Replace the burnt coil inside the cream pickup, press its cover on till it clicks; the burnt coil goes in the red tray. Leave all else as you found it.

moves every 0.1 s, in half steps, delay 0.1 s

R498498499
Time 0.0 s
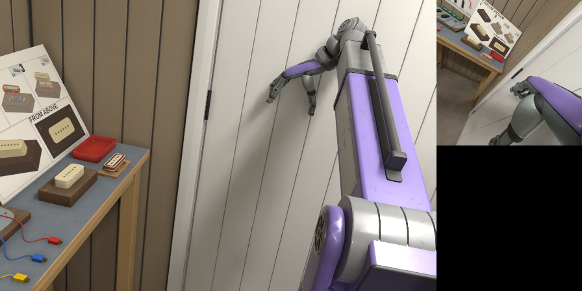C524 R559582511500600500410500544093t515490622i521603619m504605623r487605619l472601598e582539478

hold
Ri501500500r500493502l500498501
Ri502500500m501500500r500464501l501481507
Rm502500500r501442485l504457503
Rm502500500r503438464l509439482
Ri501500500r504460461l509451468
Rr503483471l507473470
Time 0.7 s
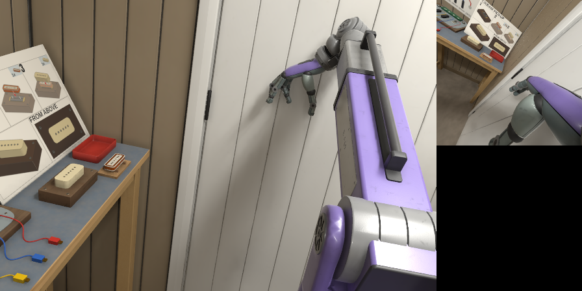C524 R559582511500600500410500544093t515490622i523603619m506605623r488548608l475559602e582539478

Rr501496487
hold
R491502496t500504500i500497501m500496500r500500497l501500497
R476506492500498500500t500507500i500494502m500493500
R452510484t500510500i500491503m500490500
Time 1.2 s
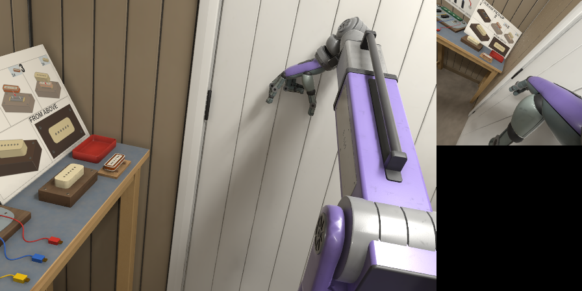C524 R558582511500600500410500544093t515491622i524603619m506604623r491532579l481532572e582539478

R429514478500496500500t500511500i500492502m500489500
R413520470500494500500t500511500i500491502m500489500
R401524466500492500500t500512500i500491501m500489500
R396524466500494500500t500510500i500491501m500489500
R395524467502494501500t500507500m500495500
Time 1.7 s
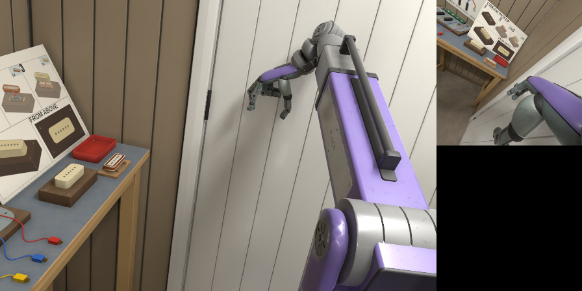C524 R541586505500600500409500541067t515507622i524589623m506588623r491532578l481532571e568543473

R393524466502494501500t500506500i500495500m500495500
R393524466500492503500i500496500m500497500
R394522465499492502500t500498500i500496500
R396524466499494502500t500499500i500497500
R395524467500494500500t500497500i500500499m500499500
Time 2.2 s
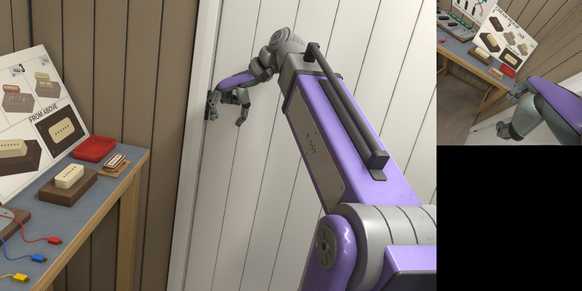C524 R513593496501600500406501535050t515514622i524580623m506580623r491532578l481532571e543549466

R395524467502494501500t501511498i499494500m500493499r500499498l501500498
R393522466500492503500t500501500i500499500m500499500r500499500l501500500
R394524465500492503500t500506499i500496500m500497499l501500500
R396524466t499497500i501502500m500503500r500500501
R395524467502494501500i500502500
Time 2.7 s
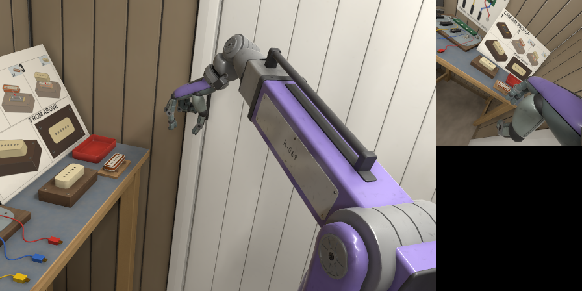C524 R487599488501600500404501529042t515519622i523576623m506576622r491531578l482532570e522554460

R395524467500494503500
R395524467499492502500
R398524467499494502500
R395524467502494501500
R395526470502494501500
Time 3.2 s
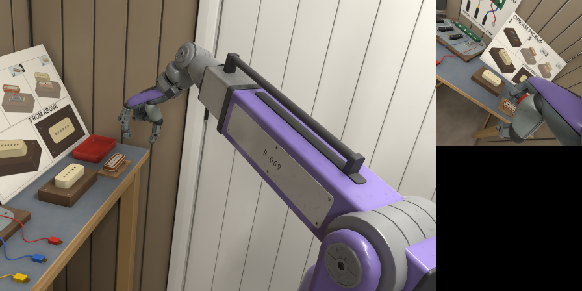C524 R461605480501600500403501525047t515517621i523579623m506579623r491531578l482532570e501559456

R396526473500492503500
R398528477499494502500
R403530480499496502500
R417530488
R432530495500498503500
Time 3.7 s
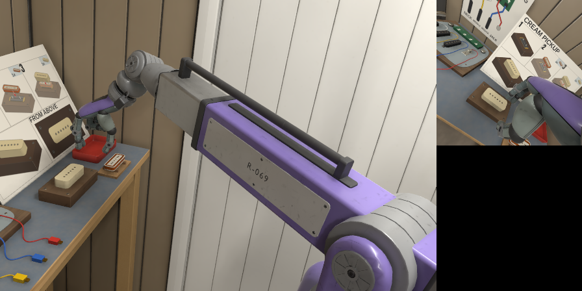C524 R436612474501600500402501520047t515517621i523579623m506579623r491531578l482532570e480565454

R452522502
R469516505
R483508503
hold
R500500500
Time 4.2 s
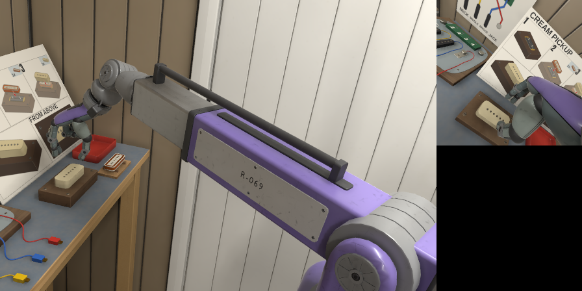C524 R427617474500600500402500519047t515517621i523579623m506579623r491531578l482532570e473569455

hold
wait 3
R503496500
hold
R503496500
hold
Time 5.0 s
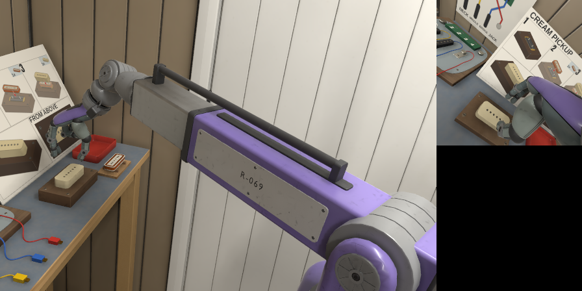C524 R427617474500600500402500519047t515517621i523579623m506579623r491531578l482532570e473569455

hold
R504514498
R506532495
R506550495
R502556497i500498500m500499500
R501546498t500504500i500495500m500496500
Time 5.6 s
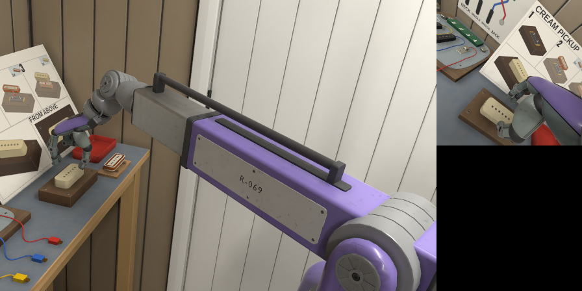C524 R428624474500600500402500519047t515517621i523579623m506579623r491531578l482532570e474573454

R501532498
R503514500i500495500m500496500
Ri500495500m500496500
Rt500502500m500496500
Rt500503500i500495500m500496500
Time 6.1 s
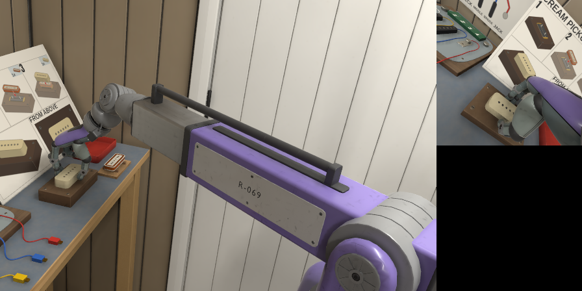C524 R427630474500600500402500519037t515520621i523571623m506573623r491531578l482532570e474579454

Rt500503500i500497500m500496500
Rt500504500i500501500m500496500
Rt500505499i500497499m500498499r500500499
Rt501514497i499491499m500494498r500499496l501499497
Rt502522493i499486497m500490496l502499496
Rt502523493m500489496r500499496
Rt502524493i498485497m500487496r500499496l502500496
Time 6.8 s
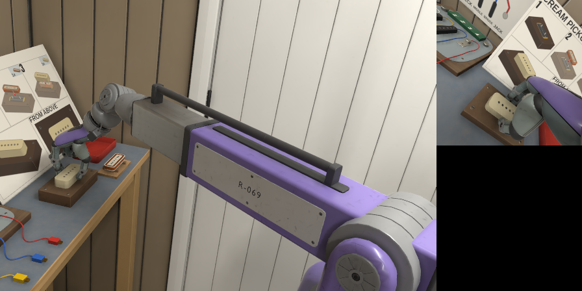C524 R427630474500600500402500519031t515523622i524569623m506570623r492530576l482532568e474579454

Rr500499496l501499496
Rr500499496
R501494498r500499496l501499496
R501484498t503524492r500499496l501500496
R503474500
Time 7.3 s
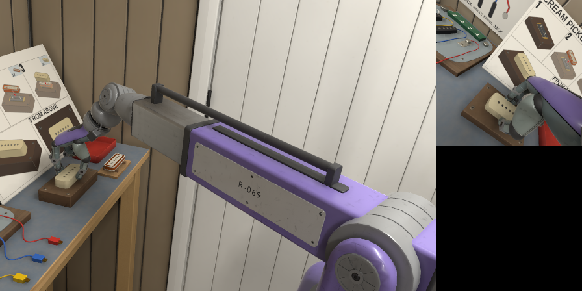C524 R427630474500600500402500519030t515523622i523569623m507569623r492529570l483530561e474579454

R503466500r500499496l500500498
R502468501
R500470500i499486497r500500496l500501498
R501480498
R501488498
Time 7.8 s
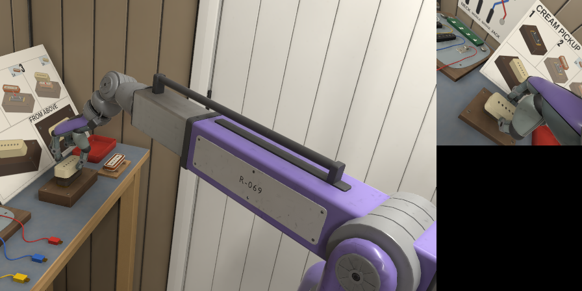C524 R427623474500600500402500519030t515523622i524568623m507569623r492528566l483531557e474574454

hold
Rr500501498
hold
R503498500t502522493i498488497m499489496
R507492490503500500500t502519495i498490498m499491497
R512486477t502516495i499491498m499493497
R522484454507500500500t502514496i499492498m499494498
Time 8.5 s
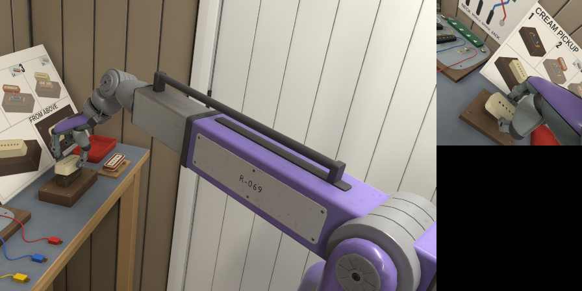C524 R428621473500600501402500519031t515523622i523569623m506569623r492529564l483531556e474572454

R531490434510500500500t501513496
R538496414513500499500t501512497i499493499m500495499
R541502404513502499500t501511497
R540518408513502499500i500494499m500496499
R536536420512500501500t501511498
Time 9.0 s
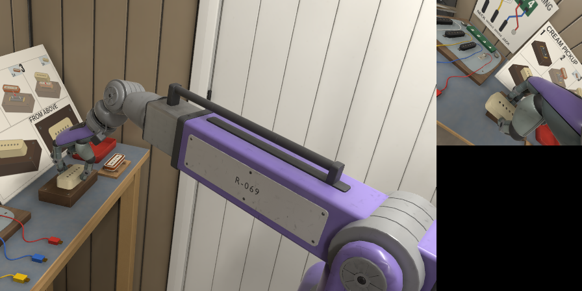C524 R437621452500599512402498520031t515522622i524569623m506569623r492529564l483531556e484573429

R523554452t501510498
R511560478503500500500
R502556497
R500544500t501508498i499496499m500497499
R502530501t500503500i500499500m500499500
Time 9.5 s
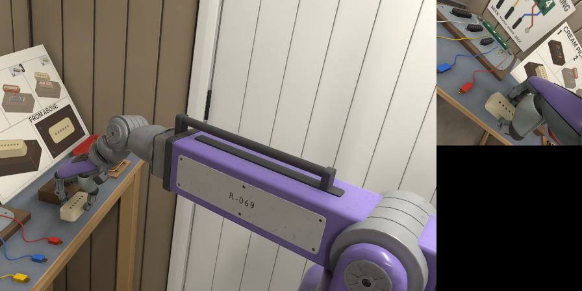C524 R439634446500599515402497520032t515522622i524569623m506569623r492529564l483531556e488583422

R502520501t500499500i500501500m500501500r500500501
Rr500500501
R501504498t500499500i500501500m500501500r500500499
Rt500499500i500501500m500501500r500500499
Rt500497500i500503500m500503500
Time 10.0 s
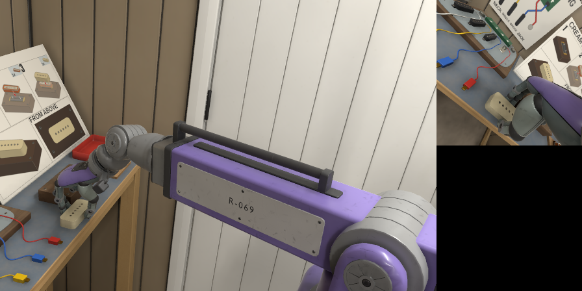C524 R439637446500599515402497520035t515520622i524570623m506571623r492529565l483531556e488586422

R502498501t500494500i500508500m500508500r500500503l500499504
Rt500495500r499501507l499500505
Rt500498500r499501505l500499508
Rl500501508
Rr500502507l500501505
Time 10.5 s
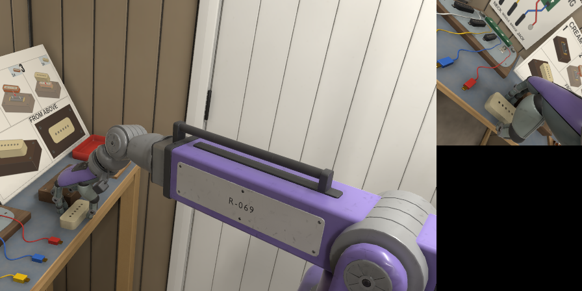C524 R439637446500599515402497520048t515515622i524578623m506579623r492530571l483530562e488586422

R502490501l500502505
R502474501r500501504
R499452504r500500502l500501504
R497428510
R488424533494500501500t500503500i500497500m500497500
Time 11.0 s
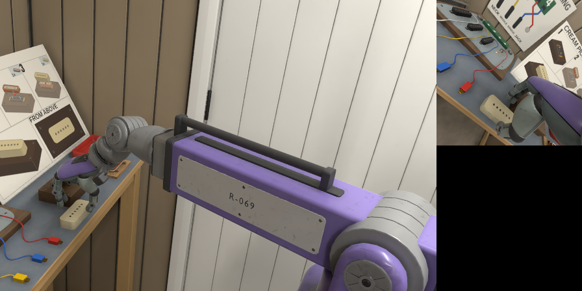C524 R439631447500599515402497520048t515516622i524579623m506579623r492531578l482532569e488582422

R473442567490498500500t500504500i499498500
R461470593486498499500t500501500i500499500m500499500l500500501
R457486602486498499500i500499500m500499500
R462496592486500499500t500504499i500496500m500497499r500500498l500500499
R470504575489500502500t500501500i500499500m500499500r499500500l500500501
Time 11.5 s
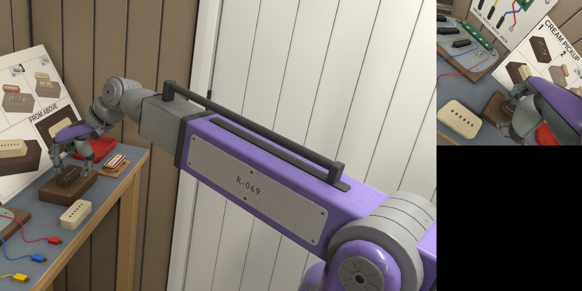C524 R432621464500600505402499519043t515518622i524576623m506576623r492531578l482532570e479572440

R481510553492500501500
R490514530
R496512512m500501500
hold
R501502498
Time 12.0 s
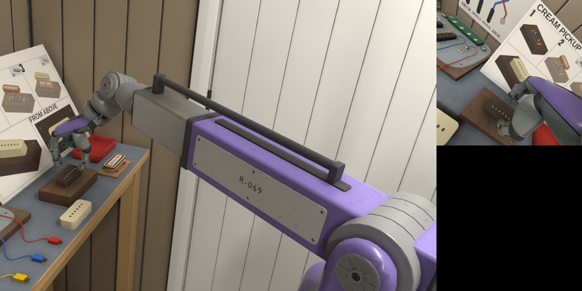C524 R428624474500600500402500519042t515519622i524576623m506576623r491531579l481532571e474574454

hold
hold
R503512500
R503524500t500502500i500497500m500498500
R503528500t500506500i500494500m500495500
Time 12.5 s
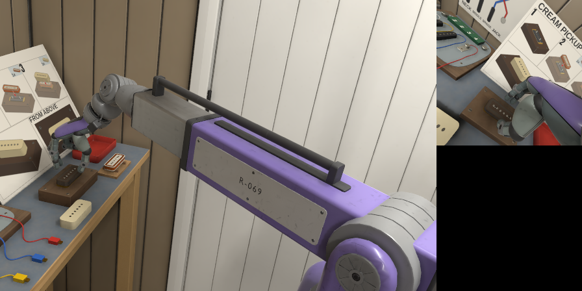C524 R428625473500600500402500519042t515519622i524576623m506576623r491531579l481532571e474575454

R500522500t500509500i500491500m500492500
R500512500t500511500i500494500m500490500
Rt500504500i500494500m500495500
R503500500t500500499i500498500m500499500
Rt500505498i499496499m500498499r500500498l501500499
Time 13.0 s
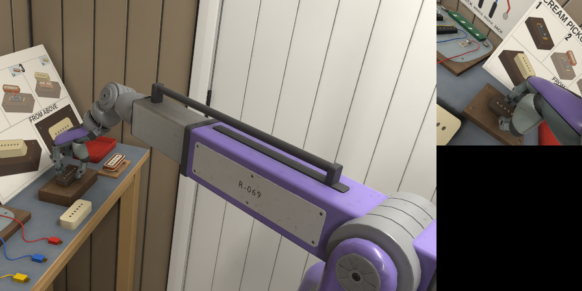C524 R428629474500600500402500519027t515525623i524568624m506568623r491531579l481532571e474579454

Rt501511497i499494499m500496498r501499496l502499496
R503494500
R501486498i499494499m500495499r500499496l502499496
R500476500r500499496l502500496
R500470500r500499496l501500496
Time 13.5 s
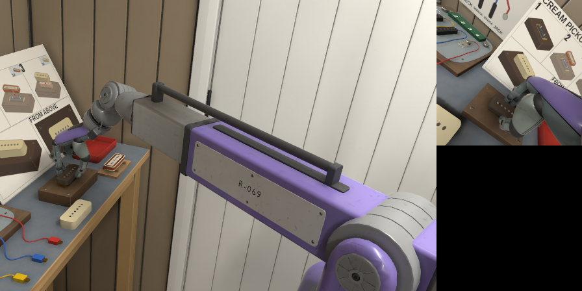C524 R428628473500600500402500519026t515526622i524567623m506568623r492530574l483531565e474578454

R502470501r500499496l501499496
R503474500r500499496l501499496
R503482500r500499496l501500496
R501490498r500499496
Rr500499496
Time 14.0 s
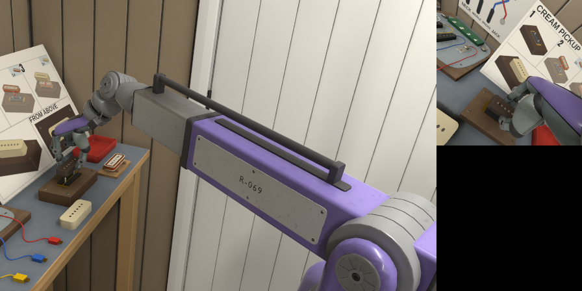C524 R428623474500600500402500519026t515526622i524567623m506568623r492528569l484530559e474573454

Rr500500496l500501499
hold
R503496502
R502490511m500495498r500500497
R502486524
R502488548
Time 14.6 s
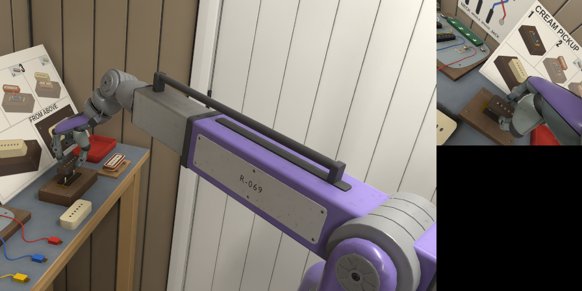C524 R428622475500600500402500519026t515526622i524567623m507567623r492528565l483531557e474572456

R504492572
R506496594
R506496604
R505498608
R505498608
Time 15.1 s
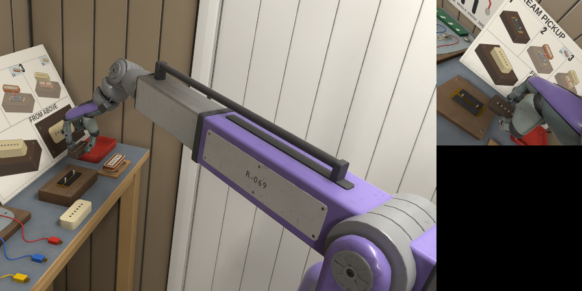C524 R428621495500600500402500519026t515526622i523567623m507567623r492528565l483531557e473572471

R505498608
R505498608
R504500600500502500500
R504506585
R505520561
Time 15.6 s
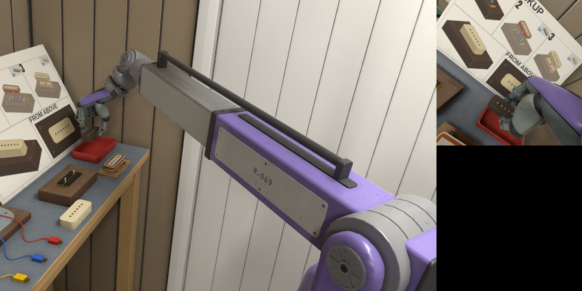C524 R429622522500600499402501520026t515526622i523567623m507567623r492528565l483531557e471572500

R504532538
R501532516
R502522504
R501510498
hold
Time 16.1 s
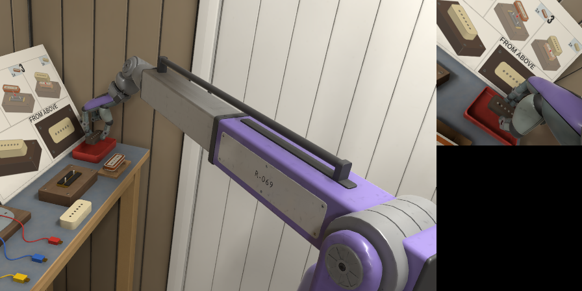C524 R429628528500600499402500520026t515526622i523567623m507567623r492528565l483531557e471577505

R501498498
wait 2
R502508497502498501500
R502522497
R502534497
R502536497t501507498i500496499m499496499l501500500
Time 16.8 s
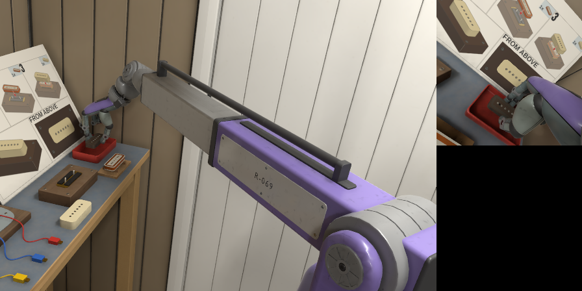C524 R429631527500600500402500519026t515526622i523567623m507567623r492528565l483531557e471580505

R501528498t500502500i500499500m500499500r500500499l500499500
R501520498t500499500i500501500m500501500r500500501l500500501
Rr500500501l500500501
R501502498t500499500i500501500m500501500r499500500
Ri500501500m500502500r500500499
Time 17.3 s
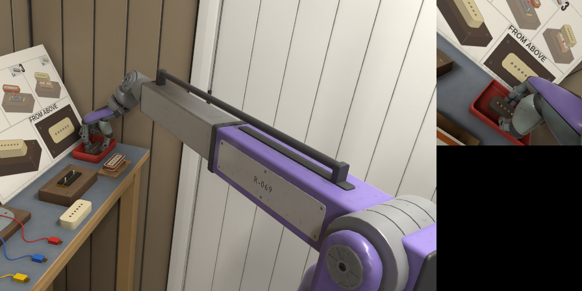C524 R429637527500600500402500519028t515526622i524569623m506568623r492528566l483531557e471586505

Rt500496500i500503500m500504500
Rt500494500i500504500m500506500
Rt500493500m500507500
Rt500492500m501508501
Rt500491500m501509501
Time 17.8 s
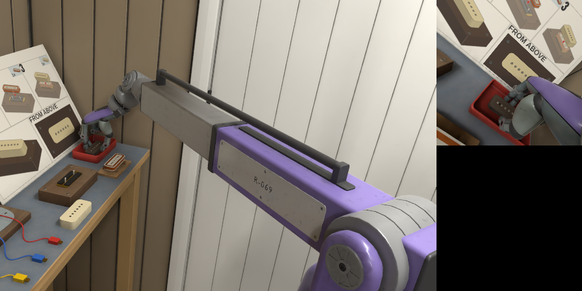C524 R429637527500600500402500519030t515525621i524573623m506569622r492528566l483531557e471586505

Rt500490501m501509502
Rt500489501m501510502
R501500498m500511502
R501490498t500488501
R502476497t500486502i500501500m500513502r500500501l500500501
R509454492t500484501i500504499m500515501r499501505l499501505
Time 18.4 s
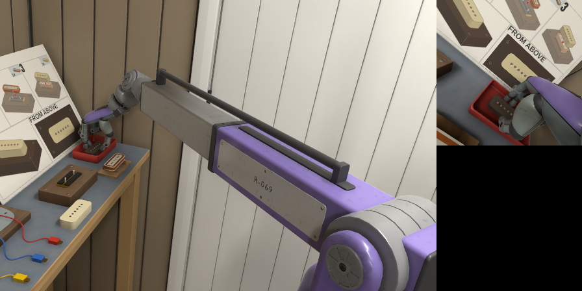C524 R429636527500600500402500519033t515524621i524573623m507571622r492528566l483531557e471585505

R519438481t500487501l500500505
R538442458t500496500i500502500m500501500r499503511l499501513
R556462437t500503500
R566482427t500506500m500495500
R565494429t500506500m500495500
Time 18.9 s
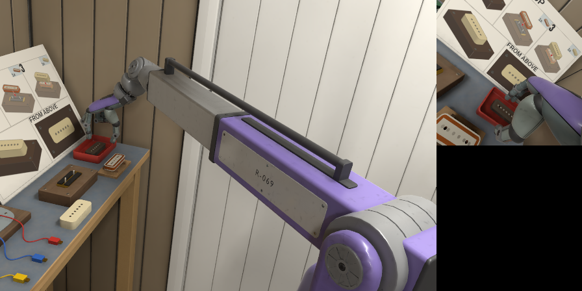C524 R435625520500600501402500519053t515511622i524576623m507582623r491531577l482531568e478576497

R555502439t500505500m500495500
R544506450
R525510469t500503500r500500499
R515514483498500499500t500500499i500499500m500499500
R505512494t500505499i500496500m500497499r500499497l501500498
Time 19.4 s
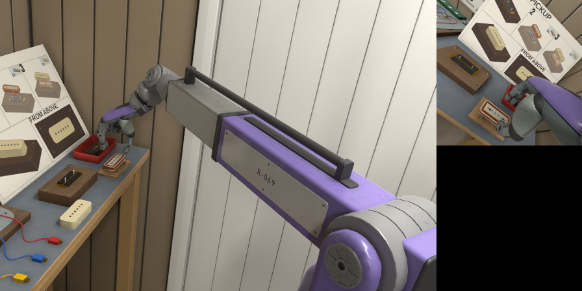C524 R447626507499600501402499519043t515517622i524576623m507576623r491532579l482532571e489576484

Rt499501500i500500499m500501500r500500499l500501500
Ri500501500m500501500
Rt500499500
hold
R500502500
R500510500
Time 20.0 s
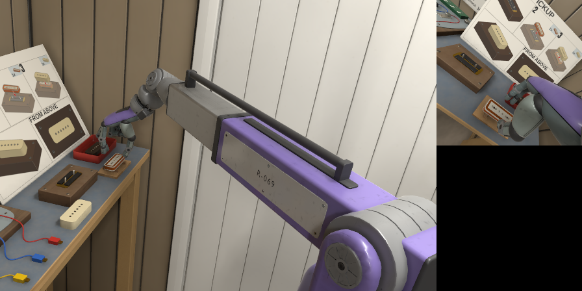C524 R448628506500600500402500519042t515519622i524576623m507576623r491532578l481533570e490577483

R501520498
R501528498
R501528498t500503500i500495500m500497500
R501520498t500506500i500491500m500493500
R503512500t500509500m500490500
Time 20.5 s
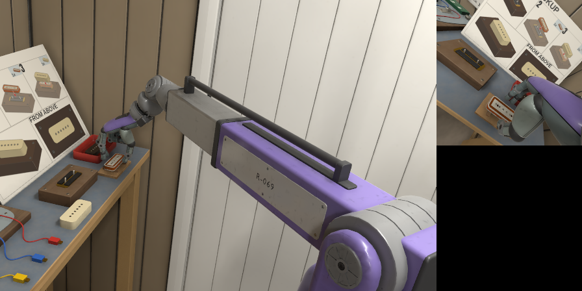C524 R448633506500600500402500519041t515519622i524575623m507576623r491532578l481533570e489582483

Rt500511500i500492500m500489500
Ri500494499m500495500
R501500498t500501499i499496499m500499499l501500500
Rt500506498i499494499m499497498r500499497l501499498
Rt501508497i499494499m499495498r500499496l502499496
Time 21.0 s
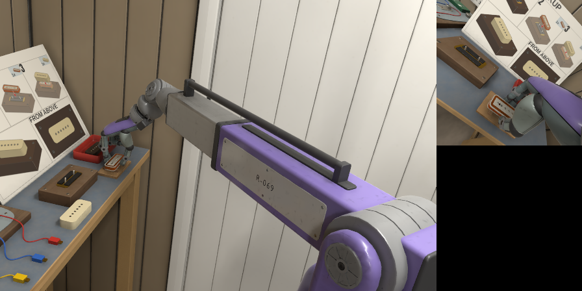C524 R448634506500600500402500519026t515526623i524567623m507568624r491532578l481533570e490583483

R500490500t501510497i499493499r500499496
R500480500r500499496l502500496
R501470498r500499496l501499496
R501466498r500499496
R501468498r500499496l501499496
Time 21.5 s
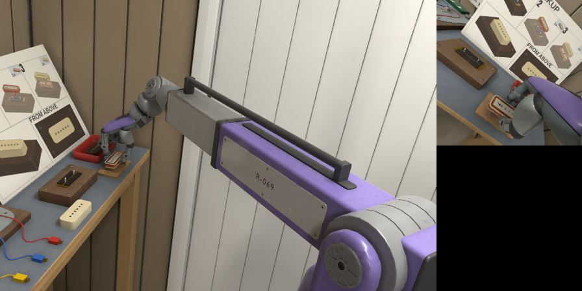C524 R448631506500600500402500519026t515526622i524566623m506567623r491530573l483531564e490580483

R502476501r500499496l501500496
R503486500
Rr500499496l500500497
hold
Rr500500496
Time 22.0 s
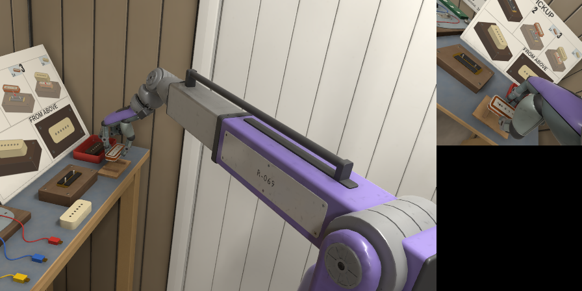C524 R448627506500600500402500519026t515526622i524566623m506567623r492529568l483531558e490577483

hold
R500492497
R498476496r500500497l501501500
R490462483
R475460457
R457470426499502502500
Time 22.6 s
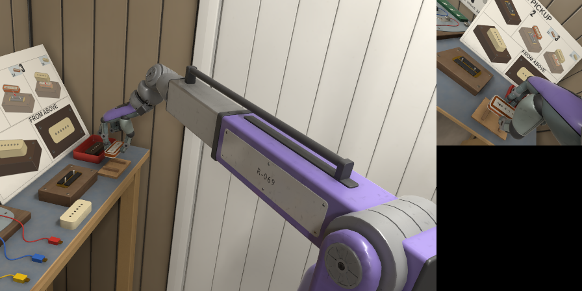C524 R447623505500600500402500519026t515525622i524566623m506567623r492529565l483531556e489574482

R444482407
R438492399
R439498401499500502500
R445504410
R459518430
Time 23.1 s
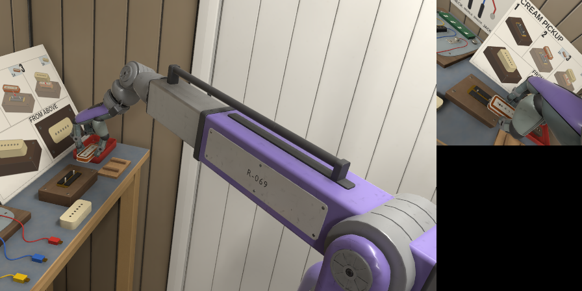C524 R434620484499600500402499520026t515526622i524566623m506567623r492529565l483531556e479571463

R473528453499500502500
R488530476
R496522492
R501512498
hold
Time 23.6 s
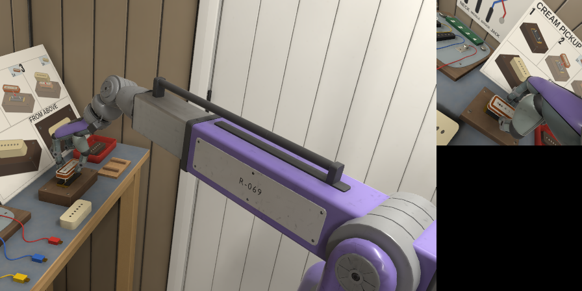C524 R427626473499600499402499520026t515526622i524566623m506567623r492529565l483531556e474577454

hold
hold
R502500501499500502500
R502504501
R502508501
R503508500
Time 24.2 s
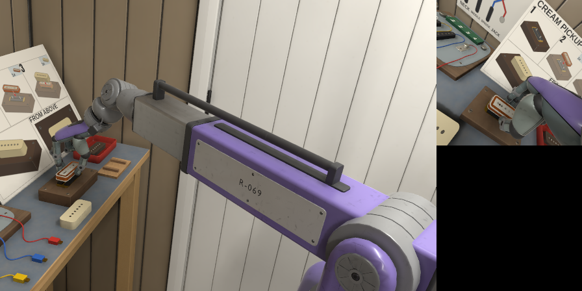C524 R427627474498600498402498520026t515526622i524566623m506567623r492529565l483531556e474578455

R503506500
hold
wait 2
R503502500
R503506500t501507498i500495499m500497499
R500508500t500502500i500498500m500499500r500500499l500500501
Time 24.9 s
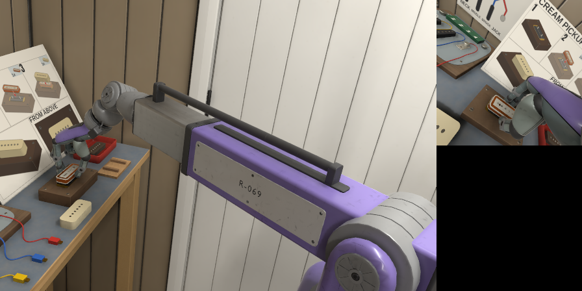C524 R427628474498600498402498520026t515525622i524566623m506567623r492529565l483531556e474579455

R500506500t500499500i500501500m500501500r500500499l500500499
Rr499500500l501500500
Ri500501500m500501500r499500500l501500500
Rt500499500i500501500m500501500r500500501l500500501
Rt500497500i500503500m500503500r501500500
Rt500494500i500507500m500507500r500500503l500500502
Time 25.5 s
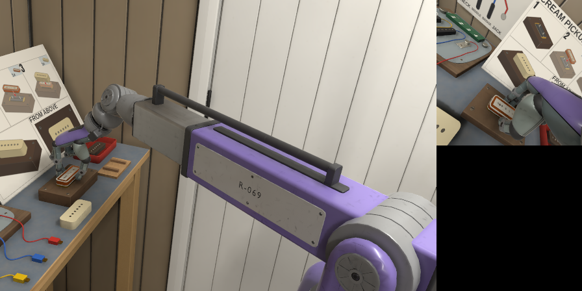C524 R427630474498600498402498520030t515523622i524568624m506568623r492528565l483531556e474580455

Rt500496500i500507500m500506500r500501505l500500508
Rt500498500i500505499r499501506l500499508
Rt500501500l499500506
Ri500500499r500501503l500500503
Rr500501503l500501502
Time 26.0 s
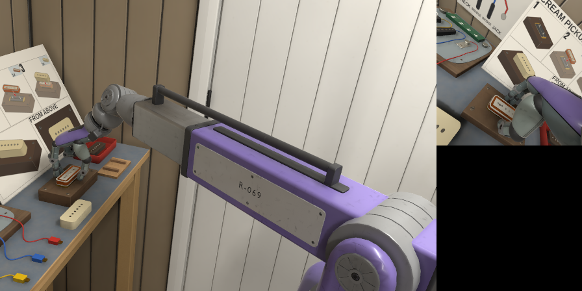C524 R427630474498600498402498520040t514520622i524575623m506575623r491529572l482531564e474580455

Rr500501503l500501502
R503490500r500501503l500501502
R502478497r500501503l500501506
R509466484t500497500i500504500m500504500l500501505
R518460461t500496500
R530466435501500498500
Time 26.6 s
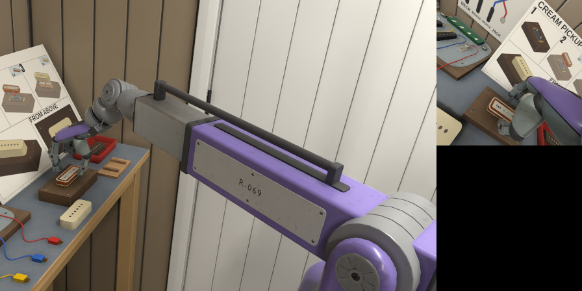C524 R429625471498600499402498520044t514518622i524577623m506578623r492531578l482532570e476576452

R540480412
R542496406501500498500
R541502411501500498500
R533510428
R525522446
